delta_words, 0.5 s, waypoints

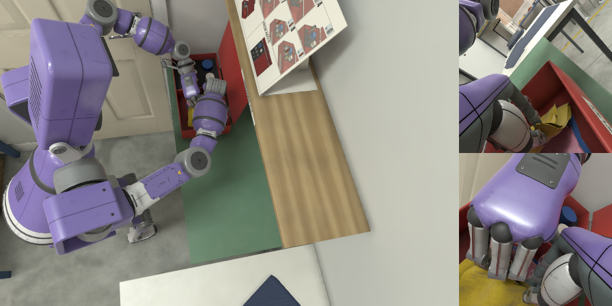R 25 1043 628, 9 98 -16, -17 17 97, 0, tips 15 33 125, 20 49 125, 6 48 126, -12 47 121. L -38 1043 617, 29 94 -15, -18 21 96, 0, tips 16 -39 124, 20 -54 124, 1 -50 127, -13 -47 121. Base. Camera 1113, 10 93 36, 99 -11 0

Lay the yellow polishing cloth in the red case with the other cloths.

R left 4 down 4 away 22 tipaway 0 close 1t503532486i499481491m498491494 L left 4 down 3 away 22 tipaway 0t503472486i500512495m503511494r500500500 B500500500
